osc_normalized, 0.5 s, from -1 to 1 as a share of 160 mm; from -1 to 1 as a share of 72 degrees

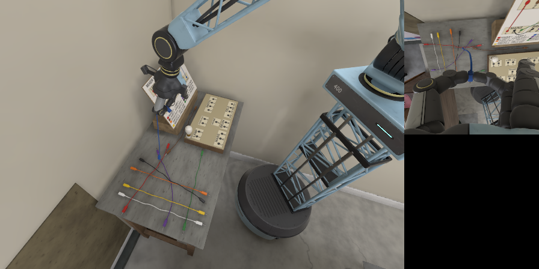R 790 -202 1221, 13 -14 -98, -65 -76 2, 7, tips 0 -18 157, 30 107 171, 0 12 160, -30 103 174. Base. Camera 820 333 1732, -20 -58 -79, -96 26 6

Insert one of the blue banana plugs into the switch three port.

[-0.822, 0.272, 0.081, -0.080, -0.095, -0.029, 1.00, 0.000, 0.025, -0.016, 0.000, 0.000, 0.000, 0.000, -0.032, -0.016, 0.000, 0.000, 0.000, 0.000, 0.000, 0.000]
